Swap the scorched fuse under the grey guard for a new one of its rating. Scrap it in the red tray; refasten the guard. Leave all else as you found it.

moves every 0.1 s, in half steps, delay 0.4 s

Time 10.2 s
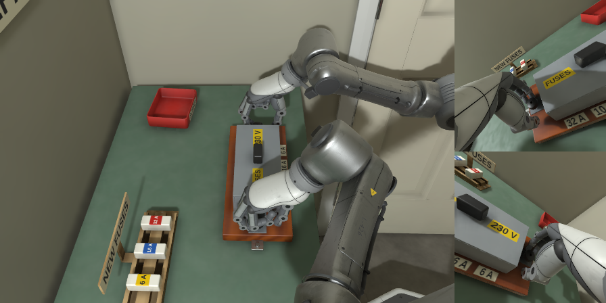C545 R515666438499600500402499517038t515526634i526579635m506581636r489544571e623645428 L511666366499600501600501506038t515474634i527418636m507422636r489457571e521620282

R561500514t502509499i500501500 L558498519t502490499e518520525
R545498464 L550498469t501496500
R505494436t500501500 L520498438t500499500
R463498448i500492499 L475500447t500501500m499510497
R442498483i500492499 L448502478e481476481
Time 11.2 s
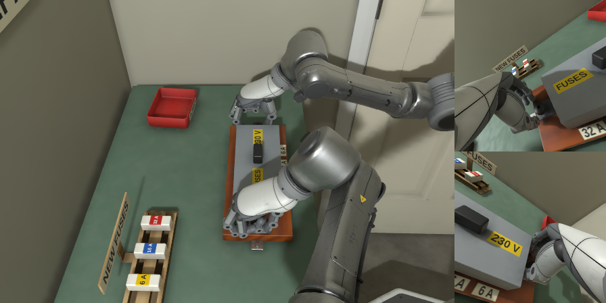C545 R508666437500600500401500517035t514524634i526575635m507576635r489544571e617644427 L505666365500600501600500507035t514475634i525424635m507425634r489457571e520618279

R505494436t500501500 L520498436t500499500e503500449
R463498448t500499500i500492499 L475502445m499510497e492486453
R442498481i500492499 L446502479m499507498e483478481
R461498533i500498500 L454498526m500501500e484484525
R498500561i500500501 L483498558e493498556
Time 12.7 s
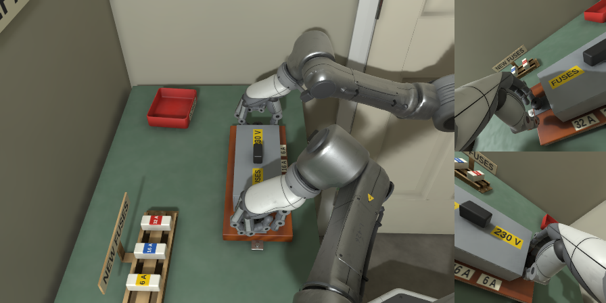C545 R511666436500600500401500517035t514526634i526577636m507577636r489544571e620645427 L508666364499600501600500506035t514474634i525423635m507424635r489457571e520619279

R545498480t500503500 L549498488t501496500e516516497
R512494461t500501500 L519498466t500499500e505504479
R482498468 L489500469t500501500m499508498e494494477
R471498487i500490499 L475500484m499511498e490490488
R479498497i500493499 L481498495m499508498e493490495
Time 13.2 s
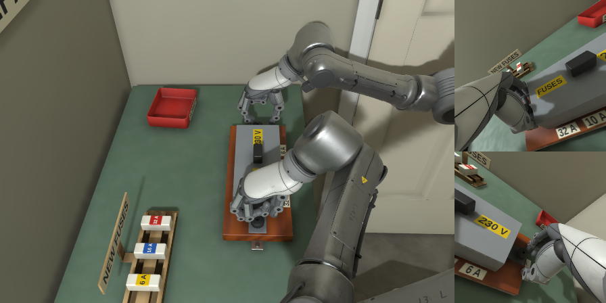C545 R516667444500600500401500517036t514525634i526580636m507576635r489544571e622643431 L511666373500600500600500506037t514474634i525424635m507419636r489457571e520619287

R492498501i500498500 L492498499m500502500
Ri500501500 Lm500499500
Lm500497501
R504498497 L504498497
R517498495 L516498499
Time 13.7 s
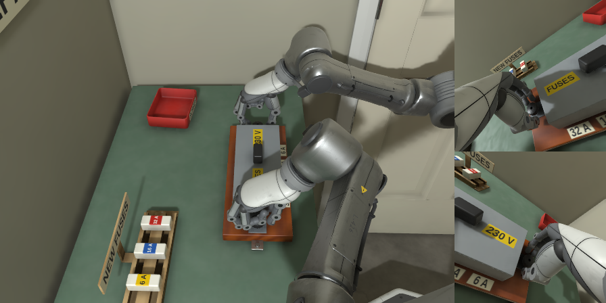C545 R512666440500600500401500517033t515526634i525574635m507576635r489544571e620644429 L508666369500600501600500506033t514475634i525424635m507426635r489457571e520618283

R529498491 L530500497
R523498482 L528498483
R504500473 L511498470
R470500479m500493498 L477500471m500504499e488486476
R447498497m500491498 L448500491i499509499e478476490
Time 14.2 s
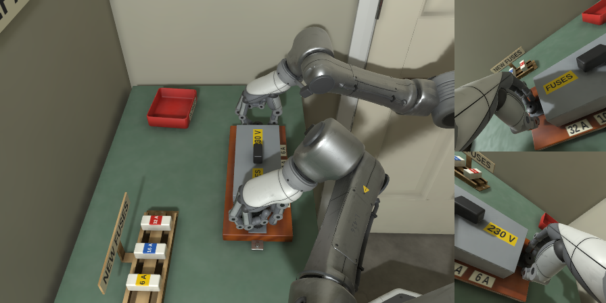C545 R514666440500600500401500517035t515526634i525576635m507577636r489544571e621644429 L510666369500600501600500507035t514475634i525424635m507424635r489457571e520618283

R461496533m500496499 L452498526i500505499m500500499e482482525
R496498558m500500501 L483498556i500501500m500499500e493496556
R539498548 L529496550t501495500i500499500m500499500e507512552
R561500512t502510499m500502500 L558498519t502489499e519522527
R545498464t501503500 L552498471500498500500t501495499e515516483
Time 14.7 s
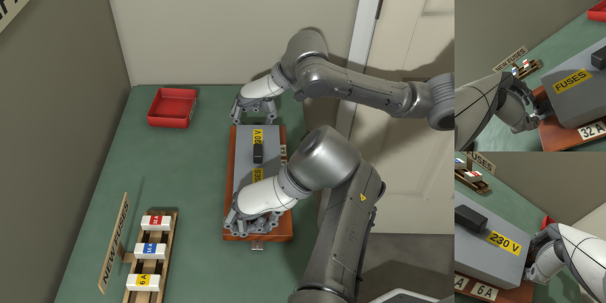C545 R508666437500600500401500517036t514523634i525576635m507575635r489544571e617644428 L505666365500600500600500507035t514476634i525425635m507424635r489457571e519617279

R505496436 L520498438t500499500
R463498448t500499500 L475502445m499510498
R442498483i500492499m501496499 L445502477m500507499
R461498533i500498500m501497500 L454498526i499504500m500502500e482482525
R498500561i501500500m500499500 L486498559i500501500m500499500e489492557
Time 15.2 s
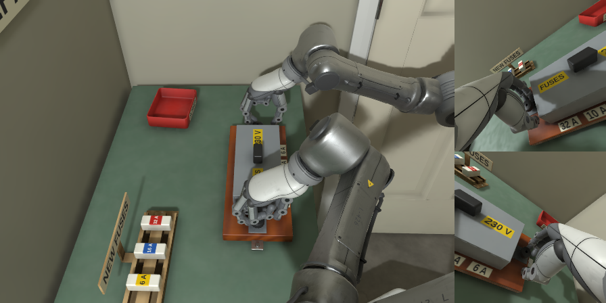C545 R516666441499600500402499517038t515526634i525584636m506577635r489544571e623644430 L512666370500600500600500507039t515473634i527421636m507415637r489457571e520619285

R541498550i500501500 L529496552500500502500
R561500512t502509499i500501500 L556498521t502490499i500499500m500499500
R543498464t500503500 L550498471
R503494437t500501500 L520498436t500499500
R463498448i500492499 L476500445m499509498e488484451
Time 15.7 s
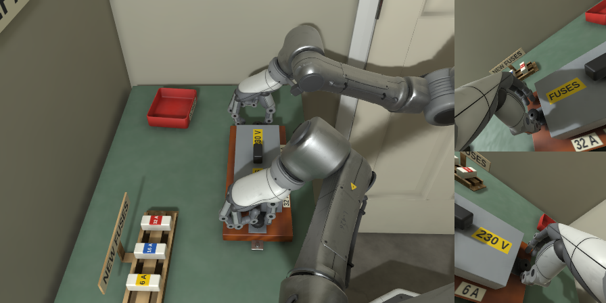C545 R510666443500600500402500517039t514521634i526575635m507576635r489544571e616643431 L505666371501600500600499507040t513481635i525425635m507424635r489457571e518616284

R442498483t500499500i500492499 L446502479t500501500i498507499m500506499e476474480
R461498533i500499500 L452498528m500501500e482480523
R496500560 L483498558i500501500e493496554
R541498550 L531496552e508512549
R561500512t502510499 L558498519t502489499e518520525
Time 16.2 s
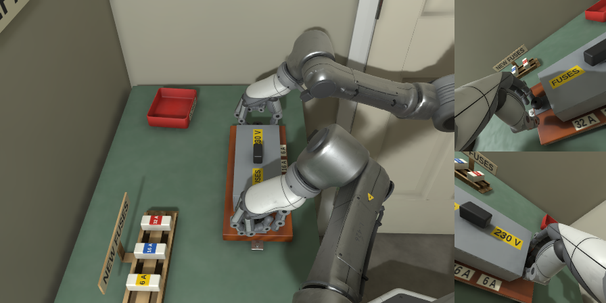C545 R511666436500600500401500517035t515526634i525576635m506577635r489544571e620645427 L509666364500600500600500507035t514474634i526422635m507424635r489457571e520618280

R543498464t501504500 L550498469t501495500
R505496436t500501500 L518498436t500499500
R463498448i500492499 L475500447m499509498
R442498483i500492499 L448502480e481476481
R461498533i500499500 L454500528m500501500
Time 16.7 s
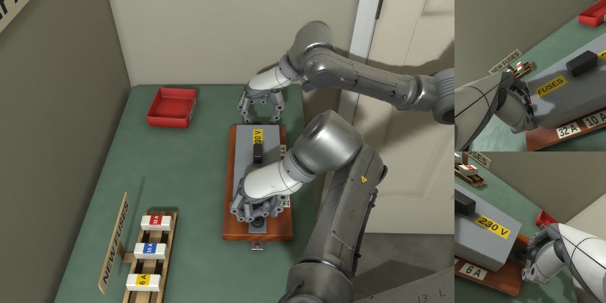C545 R516666444500600500401500517037t514525634i526580636m507576635r489544571e622643431 L511666373500600500600500507037t514475634i525424635m507419636r489457571e520618287

R496500561 L484498560m500499500
R539498550 L531496550
R561500512t502510499 L558498517t502490499e516520524
R544498462t500503500 L550498469t501496500e511512480
R505494436 L518498438t500499500e501500449
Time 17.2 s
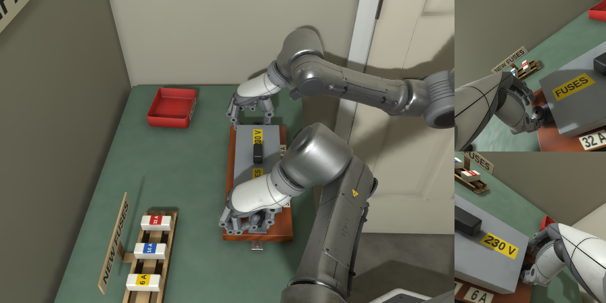C545 R508666439501600500401501517042t513517635i526575635m507576635r489544571e615643429 L504666368500600500600500507043t513483635i526424635m507425635r489457571e518616281

R463498449t500499500i500492499 L475500447t500501500m499509498e492486451
R442500483i500492499 L448500480m500505499e482478479
R459498533i500499500 L454498528m500501500
R496498560 L484500560
R541498550 L529498550
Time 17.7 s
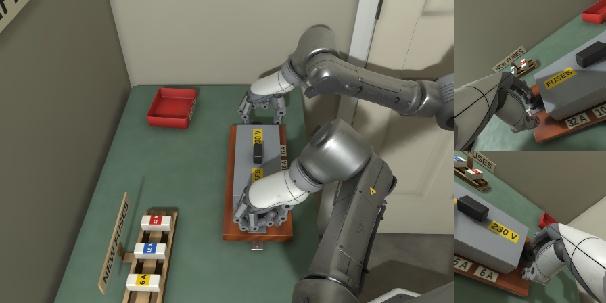C545 R514666437499600500402499517038t515526634i526578636m506581636r489544571e623644428 L511666366499600500600501507037t515474634i526419636m507422635r489457571e520619282

R561500512t502510499 L558498517t502490499e516518524
R543498464t501503500 L552498469t501496500e511512480
R505494436t500501500 L520498436t500499500
R463498448t500499500 L475500447m499509498
R442498483i500493498 L446500481m500505499
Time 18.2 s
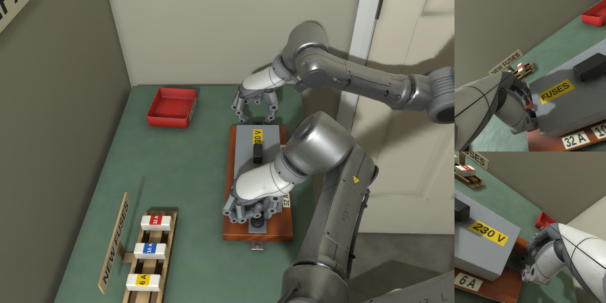C545 R513666445500600500401500517036t514524634i526576636m507576635r489544571e619642432 L508666373500600500600500507036t514476634i526424635m507424635r489457571e519617287

R461498533i500499499 L454500528m500501500e482482523
R498500559 L486500559e489492555
R541498548t501506500i500501501 L529496550m500499500
R561500510t501509500 L558498517t502490499
R543498464t500503500 L551498467t501497500
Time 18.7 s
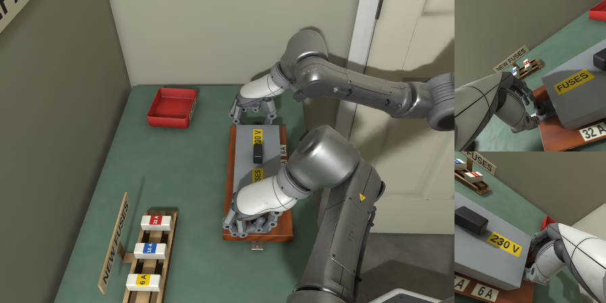C545 R508666437500600500401500517036t514524634i526575635m507577635r489544571e617644427 L505666365500600500600500507034t514475634i526424635m507425635r489457571e519617279

R503494437 L518496438
R463498449t500499500i500492499 L475500447t500501500m499509498e488482451
R443500485i499494499 L446502481m500505499e476472480
R461498535i500499500 L452500530m500501500
R496500561 L484498560
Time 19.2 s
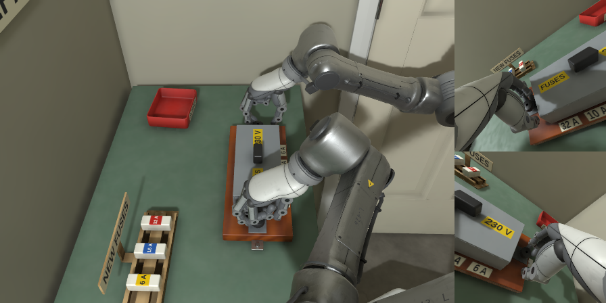C545 R516666441499600500401499517038t515526634i526583637m506577635r489544571e623644430 L512666369499600500600501507040t515474634i527419636m507416637r489457571e520619285

R541498548i500501500 L531496550
R560500508t502509499 L557498515t502490499
R542496462t500503499 L551498467e513512480
R505494436t500501500 L520496438t500499500e500496449
R463498449t500499500i500492499 L475500449e488484453
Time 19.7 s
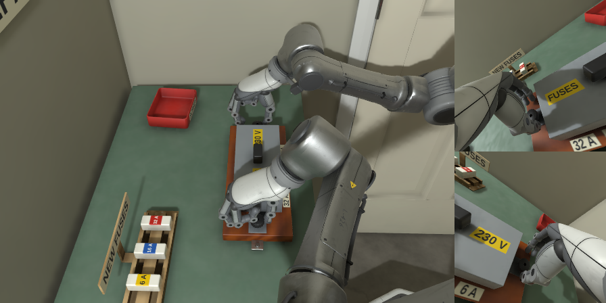C545 R510666444500600500401500517038t514521635i526576636m507576635r489544571e616642431 L505666372500600500600500507040t514480634i526424635m507424635r489457571e518616284

R443500487i500494499 L446502483m500505499e482478479
R461500535i500499500 L452500528m500501500e484484523
R498500559 L483498558e493496554
R540498546 L531496550m500499500
R561500512t501509499 L558498519t502490499
